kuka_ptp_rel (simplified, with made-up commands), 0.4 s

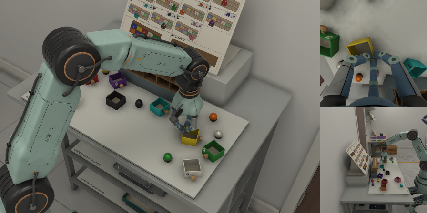R joints 20 10 97 5 60 -92, 455 -156 841, 1 0 -100, 35 94 0, 1, tips 0 -9 146, 7 4 147, -7 4 146. Torso joints 60. Base. Camera -250 -589 1732, 57 43 -70, 63 -78 3

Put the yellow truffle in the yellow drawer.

PTP_REL {A1 0.04, A2 -0.26, A3 -0.30, A4 -0.02, A5 0.55, A6 0.02}
GRIP(0.0)
SET_thumb({thumb_x 0.0, thumb_y 2.0, thumb_z -1.0})
SET_index({index_x -1.8, index_y -0.8, index_z -1.1})
SET_middle({middle_x 1.8, middle_y -1.2, middle_z -1.1})
